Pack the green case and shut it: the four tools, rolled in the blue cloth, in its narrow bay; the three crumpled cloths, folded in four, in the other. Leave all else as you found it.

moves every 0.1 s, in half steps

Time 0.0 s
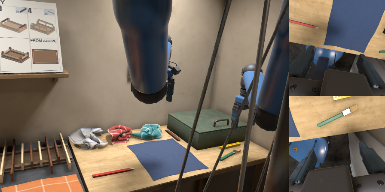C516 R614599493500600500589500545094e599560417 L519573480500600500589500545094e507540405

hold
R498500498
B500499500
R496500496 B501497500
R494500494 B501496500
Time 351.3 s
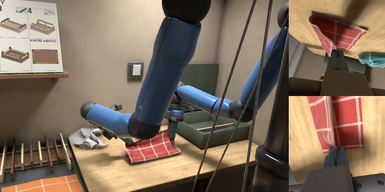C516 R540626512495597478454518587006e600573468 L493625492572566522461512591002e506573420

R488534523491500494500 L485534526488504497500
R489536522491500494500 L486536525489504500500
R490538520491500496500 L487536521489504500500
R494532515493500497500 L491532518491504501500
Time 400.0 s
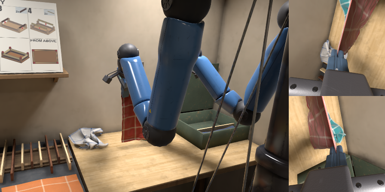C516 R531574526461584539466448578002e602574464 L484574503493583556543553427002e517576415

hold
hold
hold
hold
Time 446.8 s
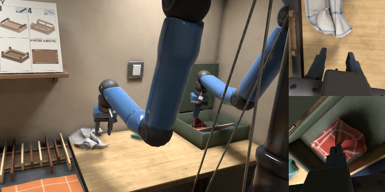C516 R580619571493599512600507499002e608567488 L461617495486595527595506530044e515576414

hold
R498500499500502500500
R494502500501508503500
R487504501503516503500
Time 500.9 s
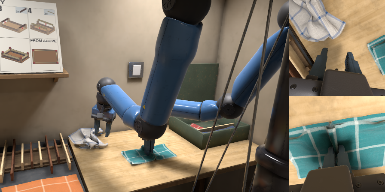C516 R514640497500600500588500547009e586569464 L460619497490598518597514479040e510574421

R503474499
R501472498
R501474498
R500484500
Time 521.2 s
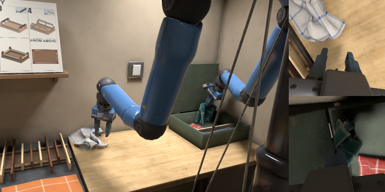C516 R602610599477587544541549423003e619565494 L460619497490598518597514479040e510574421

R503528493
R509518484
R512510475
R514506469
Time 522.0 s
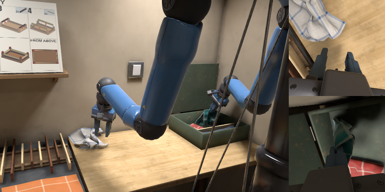C516 R607616589477587543541549423003e621570484 L460619497490598518597514479040e510574421

R509504484498502499500
R506502491
hold
hold
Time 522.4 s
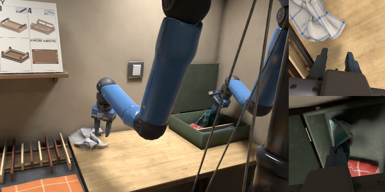C516 R609616587478588543541548423003e621571482 L460619497490598518597514479040e510574421

hold
hold
R503502493
R506506485498500499500
R511510478
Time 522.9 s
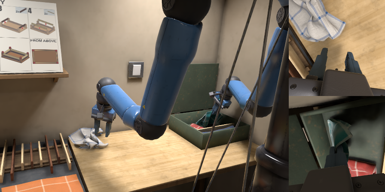C516 R609617585478588542541548422003e622571481 L460619497490598518597514479040e510574421

R512514477498500499500
R512518477496500499500
R513520477496500499500
R513524479496500499500
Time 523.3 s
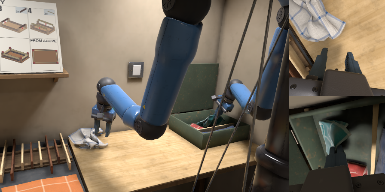C516 R612621580479589540542545421003e622573477 L460619497490598518597514479040e510574421

R509526482494500498500
R505528487493500495500
R503530493493500495500
R501532496494500498500
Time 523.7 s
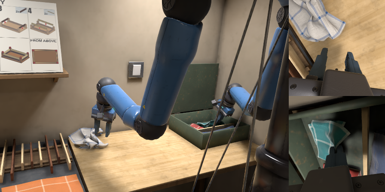C516 R613628577481591536543540419003e622573476 L460619497490598518597514479040e510574421

R500532500496500499500
R499530502
R499528502498500499500
R499524502
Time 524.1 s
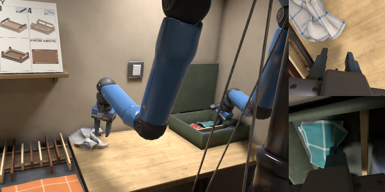C516 R613635578482592534543539419003e622573478 L460619497490598518597514479040e510574421

R499518502
R499510502
hold
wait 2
R499502497500500500510
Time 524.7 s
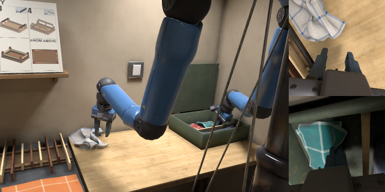C516 R613636578482592534543539419003e622572479 L460619497490598518597514479040e510574421

R499502497500500500507
hold
hold
R500500500500500500505
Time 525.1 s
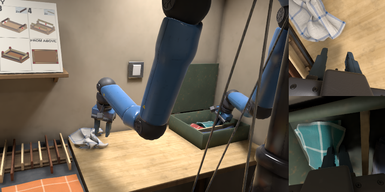C516 R613637578482592534543539419010e622572479 L460619497490598518597514479040e510574421

hold
R500494500500500500510
R501482498
R503470497500500500512
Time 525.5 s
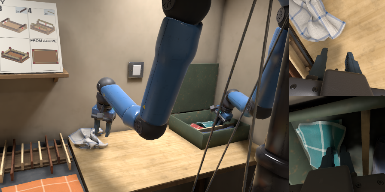C516 R613635578482592534544539419020e622572478 L460619497490598518597514479040e510574421

R504460495
R502454494498500499506
R496460499494500498500
R491468505493500497506
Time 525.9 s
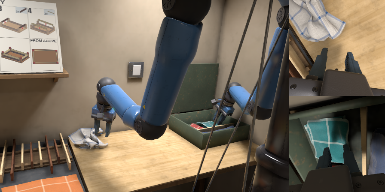C516 R613626577483593533544537418028e622573478 L460619497490598518597514479040e510574421

R488472508491500494500
R488474508490500494506
R488472508491500496500
R491474505491500496500
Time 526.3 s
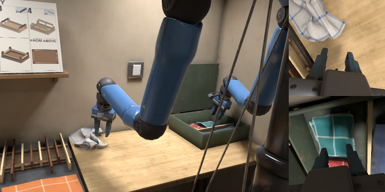C516 R611620579486596526545530416040e621570484 L460619497490598518597514479040e510574421

R495484502
hold
R500500500
hold
R498498499500498500500 L499500502500500500493
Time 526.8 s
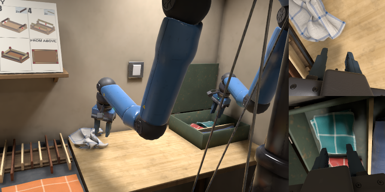C516 R610618579487596524545527415040e620569486 L460619497490598518597514479040e510574421

R494490498501492498500 L497502514498502499500
R489482496502484494500 L494504526496502499483
R482474491503474493500 L490510537493504497500
R478470489501468492500 L489516543491504494491
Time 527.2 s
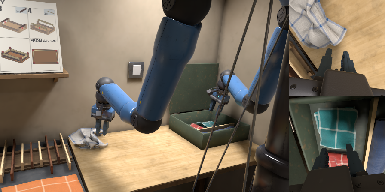C516 R607614578488596524559526424040e619570485 L459621504492599514596511476017e507571427

R477470488501466492500 L489520543491504494500
R477470488501466492500 L491524538491504496494
R477474487501468492500 L491526533491504496500
R477478488503468493500 L493528527491504496494
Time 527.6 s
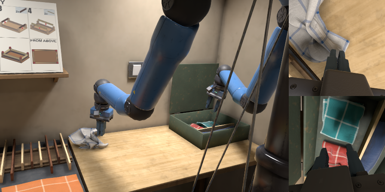C516 R602607575488597522578522442040e617569485 L456627512496600507596505473000e501565438

R477484488503466493500 L495536524491504496500
R475488488504466491500 L496542520491506496500
R474492485503466493500 L497544512493504495500
R474494485504466495500 L499544504495502496500
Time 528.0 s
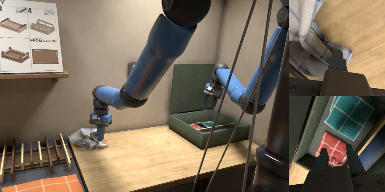C516 R596605572488597521592519465040e616570484 L456636515500600500595500469000e496557448

R473494487505466493500 L500538500
R473496487505468493500 L501526498
R474496485506468496500 L501516496
R474496485506466496500 L503506499
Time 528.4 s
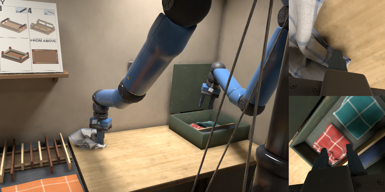C516 R590604569487597522598516491040e614571482 L456641516500600500595500469000e494554451

R470496488505466493500 L515506500
R468496487505466493500 L529506499500500500500
R469498486504466495500 L544506498
R471498486504468495500 L555506498
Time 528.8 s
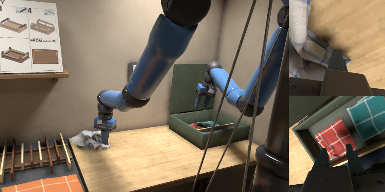C516 R583603566485596522598511518040e613571480 L462641516499600500595501469000e498558449

R471498486505468493500 L562506497
R469498486505466493500 L560506496
R471498486504466495500 L558506495
R469498486504466495500 L558506495
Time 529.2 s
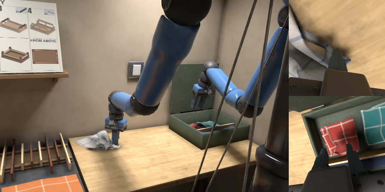C516 R577603563484596522590505543040e611572479 L475641516499600500595501469000e505563445

R471498486506466496500 L558506495
R471500486506466496500 L561506494
R471500486504468495500 L561506492
R470500488506468496500 L561506494
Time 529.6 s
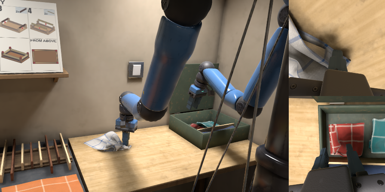C516 R570603560482596522576500565040e610572477 L488641515499600500595501469000e511566441

R470502488506466496500 L559506493501502498500
R470504488506466496500 L559506491
R468506487506466496500 L558506491
R471508486506466496500 L558506491
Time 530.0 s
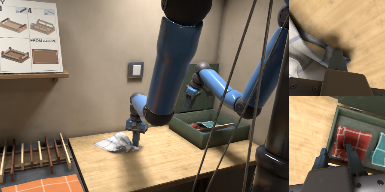C516 R563604557479596521556494582040e608572476 L500641514499600501595501468000e517569437

R470508488506466496500 L557506486498502499500
R470510488507468499500 L556506484
R470510488507468499500 L556506484499502497500
R470512488506466496497 L555506481
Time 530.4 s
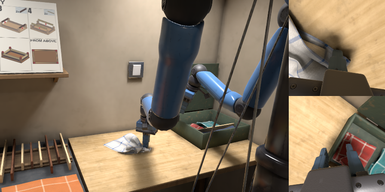C516 R557606554476595520533488594040e607573475 L512641511499600500594501467000e521571433

R470512490506466496500 L554506478501504498500
R470512488506466496500 L555506477
R470514488506466496500 L553506474498504499500
R470514488507466499500 L553506474498504499500
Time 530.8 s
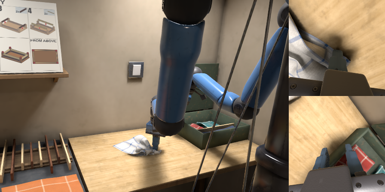C516 R550609551474595518506483598037e605572474 L523641507499600500593501464000e525573428

R470516488507468499500 L554506472499504497500
R472516489506470496500 L551506471499504497500
R475512492505474498500 L541506473501504498500
R483508493503480499500 L530506480
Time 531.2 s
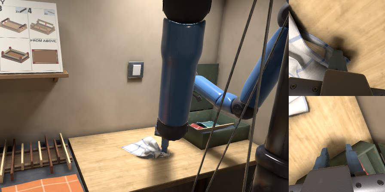C516 R544612549472595516485479597037e604572474 L533641502499600501592501461000e527575423

R491504496501490498500 L516506487
L505506493498500499500
hold
hold
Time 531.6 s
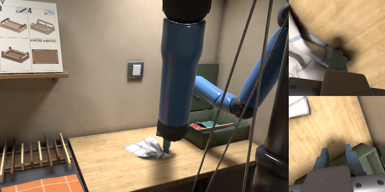C516 R543613549472595516482479596037e603572474 L534641501499600500592501461000e527575422

R500502494500498500497 L502490494
R500504485498496499495 L501474496
R500506478497496497500 L498458499501502498500
R500508474497496497500 L492450499500506500510
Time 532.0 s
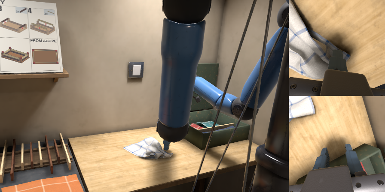C516 R543614545473595514479480596033e604572473 L534634501500600500592500460000e527575421

R499510471497494497500 L476450501500508500507
R497510471497494497494 L459452505500510500511
R494510472495496496500 L446460506500512500500
R494512472494496498500 L437468507500512500506
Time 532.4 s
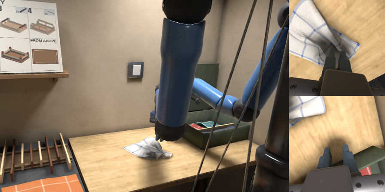C516 R542616539475596510475484595026e604573471 L524624502500600500588500452016e525575422

R493512469494496498500 L436480509500512500500
R493512469494496498495 L438490510499512502505
R492512471495498496500 L438498510499514502500
R491512473495498496500 L436504513500514500505
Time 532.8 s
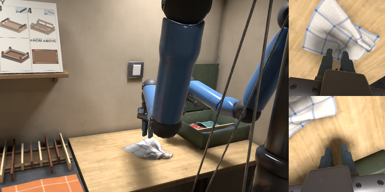C516 R541619532478597506473488595021e604574468 L510623504500600500583500443026e522574425

R490510472494496498500 L436510515500516500500
R490512472494496498496 L437512518500516500504
R490512472494496498500 L443514518499516502500
R488512471494496498500 L452518517499516502503
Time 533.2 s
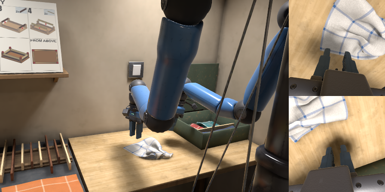C516 R538622526479598501469492595017e604574467 L496626508500600499575500434033e517572431

R489512474497498497500 L461530517500514500500
R490512477497498497497 L470538516500512500500
R490508481496498499500 L480540512500508500500
R491506486496498499500 L488534508500506500500
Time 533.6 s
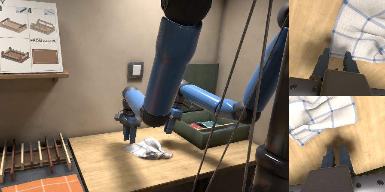C516 R536624521481598498468496595014e603574466 L490634511501600499569499428033e514569435

L496518505
L499504502
hold
hold
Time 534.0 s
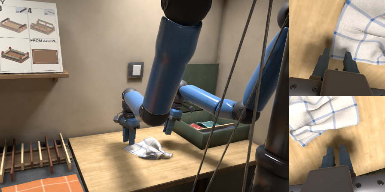C516 R536624521482598498467496594014e603574466 L490635512500600499568499427033e514569437

hold
R498504495501500498497 L494516498500496500500
R496508488500500496495 L489528496500492500500
R494512483500502496500 L493526495500494500500
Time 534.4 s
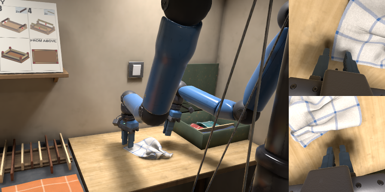C516 R535626519484599498468497595012e602574466 L488639511500600499571499430033e513569437

R493514480500502494500 L499520497
R496516479499502493500 L500512500
R495518481499502493492 L500502500500500500494
R494520483499502491500 L503504497
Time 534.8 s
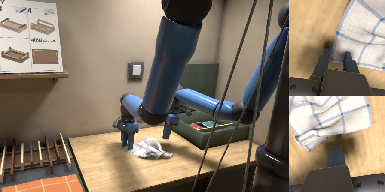C516 R534630515489599497469499595000e601574465 L488641511500600499571499430033e513568437

R493520484499502491500 L504504495500500500488
R493520484501502492500 L504504495499500497500
R495522485500502494500 L504504495499500497493
R494524487500500494500 L507504494
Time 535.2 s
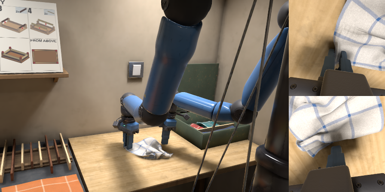C516 R533635511495600497470501596000e599573465 L489641510502600498571498430014e513569437

R495524491503500493500 L507504494498500499495
R495522491503500493500 L506504491
R497522492502500494500 L505504493498500499495
R498518495501500496500
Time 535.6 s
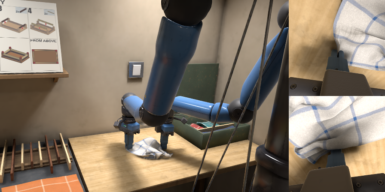C516 R532640509500600500470500596000e597573465 L490641509502600497571497430003e513569436

R498514495501500496500
R496508499
hold
hold
hold
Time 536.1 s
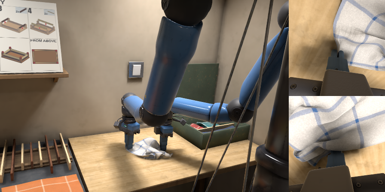C516 R531641509501600500470500596000e596572465 L490641509502600497571497430003e513569436

L493498497503502499500
L483492493503506499500
L473486493504508501500
L467484491506510502500
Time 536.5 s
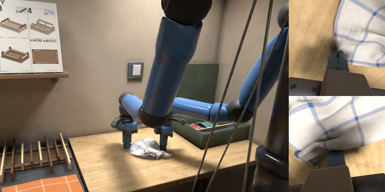C516 R531641509501600500470500595000e596572465 L487639508502600499569498427003e513570434

L464490488504512500500
L463494485503516499500
L463496485501516498500
L463496485501516498500
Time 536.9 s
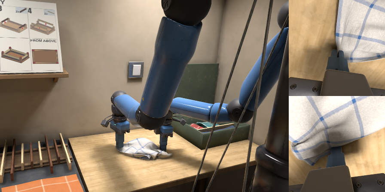C516 R531641509501600500470500595000e596572465 L479638505503600501560499420003e510570432

L463496485503516499500
L463498485503516499500
L469500486500514500500
L477500488500510500500
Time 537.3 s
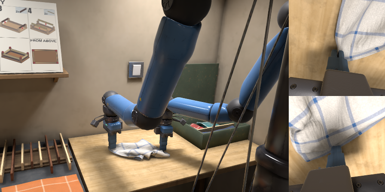C516 R531641509501600500470500595000e596572465 L471637502504600502550500414003e507570431

L487500495
hold
hold
R503502499
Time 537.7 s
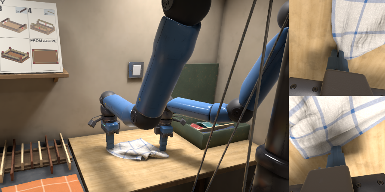C516 R531641509501600500470500596000e596572465 L469637501504600502549500413003e507570431

hold
hold
L502500490500496500500
L502500479500492500500
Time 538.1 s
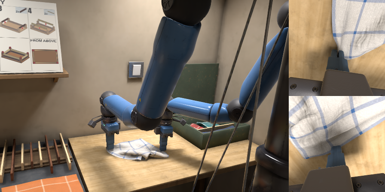C516 R531641509501600500470500596000e596573465 L470638500504600502551500414003e507570430

L502502468497488501500
L504502463497484501500
L509502462499480502500
L510502463499480502500
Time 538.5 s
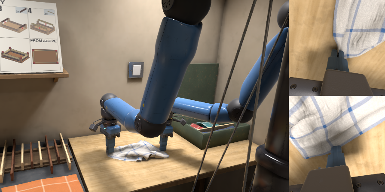C516 R531641509501600500470500596000e596573465 L471638492503600502562500421003e510573423

L510502463498480499500
L512502464498480499500
L512502470498484499500
L509502478500488500500
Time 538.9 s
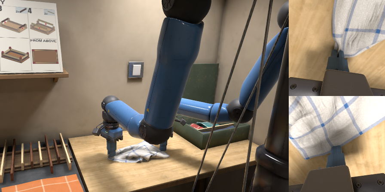C516 R531641509501600500470500596000e596573465 L473638484503600501572499430003e514575417

L504500489500492500500
hold
hold
hold
